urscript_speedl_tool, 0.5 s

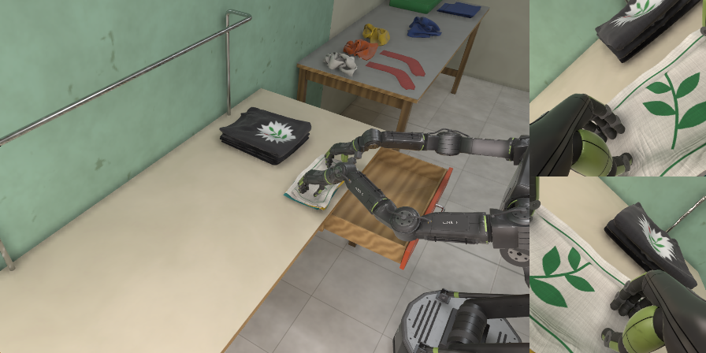R 331 1145 1477, -12 99 7, -88 -14 46, 26, tips 17 27 124, 21 68 126, 4 68 125, -13 69 122, -28 71 109. L 221 1144 1314, -11 99 9, 78 15 -61, 27, tips 14 -27 124, 21 -68 126, 4 -68 125, -12 -68 121, -28 -71 109. Base. Camera 1968, 2 63 77, 100 -3 0

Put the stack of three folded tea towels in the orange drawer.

speedl(in_tool([-0.013, -0.011, -0.002, 0.00, 0.00, 0.00]), a=5) # right
rq_move(163) # right
set_thumb([-0.003, -0.001, 0.000]) # right
set_index([0.000, 0.000, 0.000]) # right
set_middle([0.000, 0.000, 0.000]) # right
set_ring([0.000, 0.000, 0.000]) # right
set_little([0.000, 0.000, 0.000]) # right
speedl(in_tool([0.016, 0.010, -0.001, 0.00, 0.00, 0.00]), a=5) # left
rq_move(176) # left
set_thumb([0.002, 0.003, 0.002]) # left
set_index([0.000, 0.000, 0.000]) # left
set_middle([0.000, 0.000, 0.000]) # left
set_ring([0.000, 0.000, 0.000]) # left
set_little([0.000, 0.000, 0.000]) # left
set_base([0.000, 0.000, 0.000])
